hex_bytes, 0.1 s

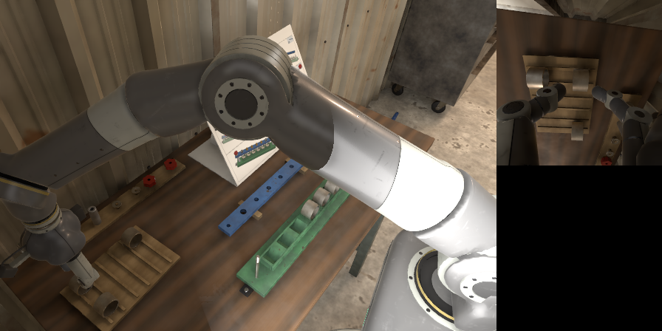R -342 734 404, 0 100 0, -81 0 59, 39, tips 0 -33 176, 30 124 157, 0 30 178, -30 124 157. Base. Camera 816, 1 72 70, 100 -2 0

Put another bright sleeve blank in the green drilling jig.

7FF7FA801800800800BD1800800800800800800800800800800800800800800800
